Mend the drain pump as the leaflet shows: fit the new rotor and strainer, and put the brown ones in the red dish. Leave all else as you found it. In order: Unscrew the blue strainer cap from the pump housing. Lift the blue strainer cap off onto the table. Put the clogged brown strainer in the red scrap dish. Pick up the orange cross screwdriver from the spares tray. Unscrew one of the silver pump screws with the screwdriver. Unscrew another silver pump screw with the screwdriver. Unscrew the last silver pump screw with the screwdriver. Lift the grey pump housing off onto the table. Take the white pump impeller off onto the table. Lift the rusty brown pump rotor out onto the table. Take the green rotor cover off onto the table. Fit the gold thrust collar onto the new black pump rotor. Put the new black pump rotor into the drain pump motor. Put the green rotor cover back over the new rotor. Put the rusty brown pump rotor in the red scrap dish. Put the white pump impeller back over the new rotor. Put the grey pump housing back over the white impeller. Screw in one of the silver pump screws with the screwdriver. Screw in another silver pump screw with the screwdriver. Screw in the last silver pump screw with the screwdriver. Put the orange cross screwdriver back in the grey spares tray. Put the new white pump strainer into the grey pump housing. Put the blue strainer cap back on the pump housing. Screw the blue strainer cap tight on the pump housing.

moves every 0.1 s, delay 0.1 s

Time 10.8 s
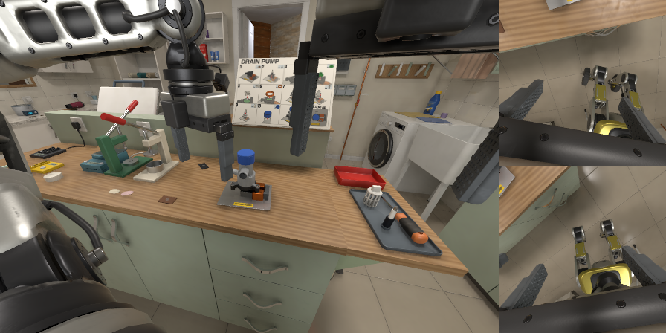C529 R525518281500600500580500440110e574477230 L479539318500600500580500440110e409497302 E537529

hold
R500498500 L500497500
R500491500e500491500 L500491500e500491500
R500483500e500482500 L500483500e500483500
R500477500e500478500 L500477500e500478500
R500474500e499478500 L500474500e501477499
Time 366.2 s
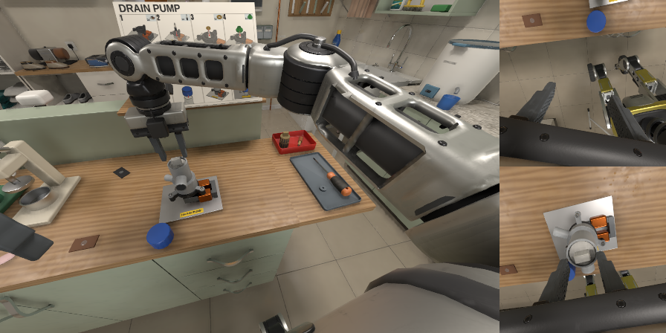C544 R453566331500600500596500528040e523518318 L432549267500600500599500488077e376517229 E480544

R528476495499504500500 L502508506
R541489492499506500500 L504516514
R548495492500508500500 L506525524
R549497491500508499500 L506532531
R549497490499507499500 L507535533
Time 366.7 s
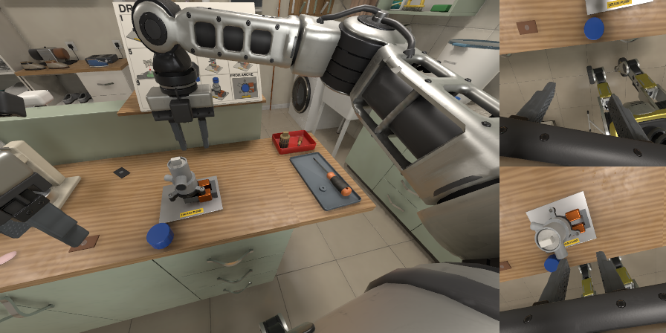C544 R473560328500600501599500517040e545514323 L434559277500600499599500488077e378522237 E480544

R548497490499507500500e547498500 L507537533
R549497491499507500500e548497496 L508538533
R549498491500507499500 L507538532
R549498491500507499500 L506541527501499500500
R548497491499507500500 L504544522501498500500
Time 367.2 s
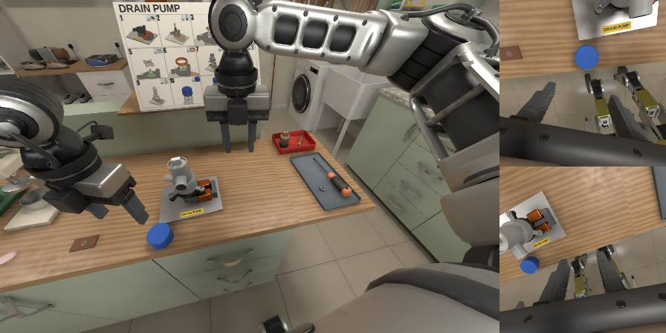C544 R500558323499600501600501504040e572513320 L438580294500600499599500488077e383531249 E480544

R546497491499507500500 L503544515501497500500e506518508
R541498492499506499500 L502541508501496500500e504516504
R530498494500505499500 L501531503501496500500e502513501
R519499496500503499500 L500520501500497500500e501510500
R509499498 L499509501e500503500
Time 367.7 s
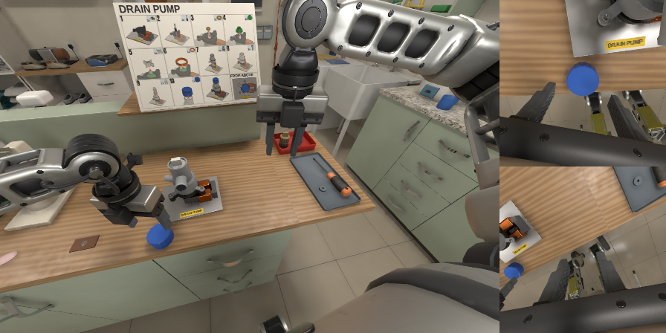C544 R519557319500600500600500494040e590516313 L439599298500600500600500494077e385540252 E480544

hold
L500500500
R500500500
L500502500
L500511500
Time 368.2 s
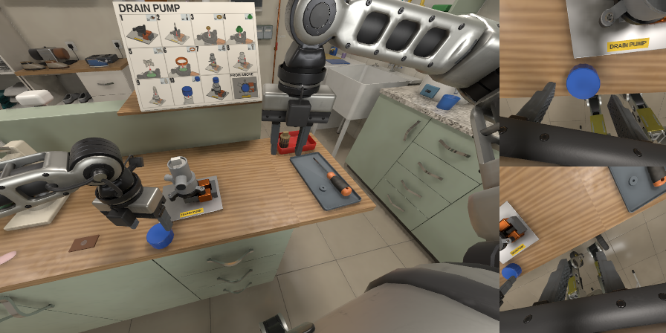C544 R519557319500600500600500494040e590516312 L439600298500600500600500494077e385540252 E480544

L500521500
L500527500
L500529500
L500524500
L500516500
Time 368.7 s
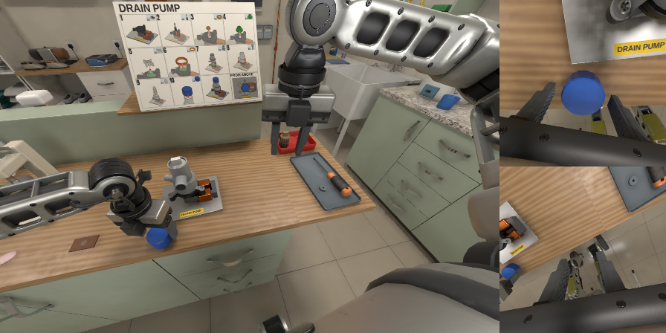C544 R519557319500600500600500494040e590516312 L439613298500600499600500494077e386546252 E480544

L500508500
hold
hold
L500499500501500500460
L500499500500500500460
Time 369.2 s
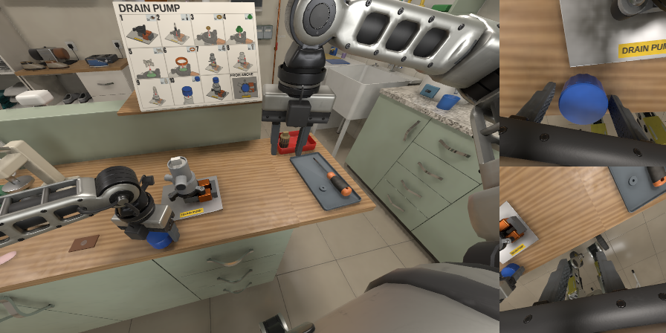C544 R519557319500600500600500494040e590516312 L439615298500600500600500494058e386547251 E480544

L500500500500500500460
L500500501500500500490
L500500500500500500490
L500500500500500500490
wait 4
L500489500
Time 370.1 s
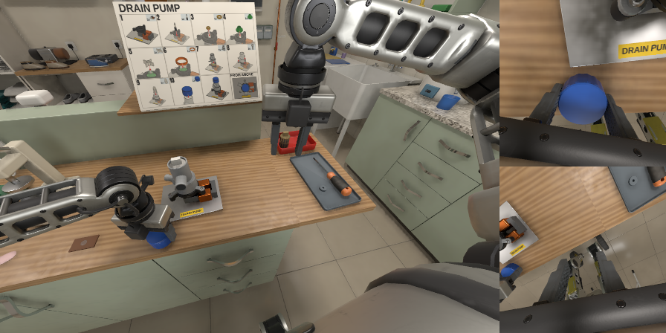C544 R519557319500600500600500494040e590516312 L439615298500600500600500494058e386547251 E480544

L501476500
L501463500
L500455500500498500500
L499456500500491500500
L500463499499482500500
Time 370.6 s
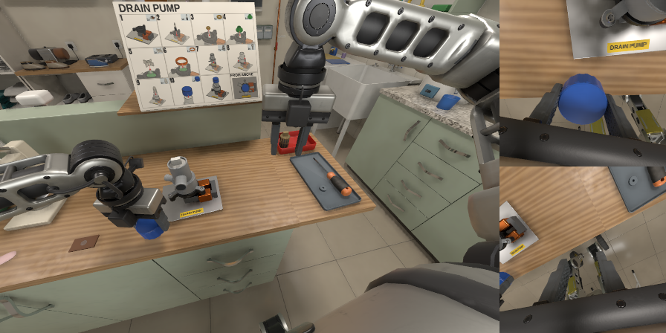C544 R519557319500600500600500494040e590516312 L439594298500600500600500504058e385538251 E480544

L500470500499467500500
L501474500500455500500
L500476500500449500500e501487502
L500477500500448500500e500487501
L500477501500448500500e500488501
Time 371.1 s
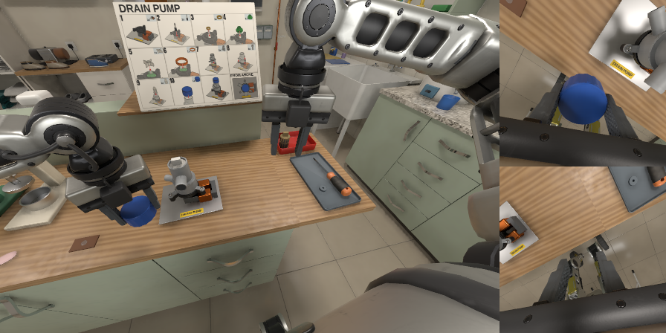C544 R519557319500600500600500494040e590516312 L439580298500600500561500579058e385532252 E480544

L501477501500448500500e501488501
L501478502500448500500
L501479504500448500500
L502481506500448500500
L503484508501448500500
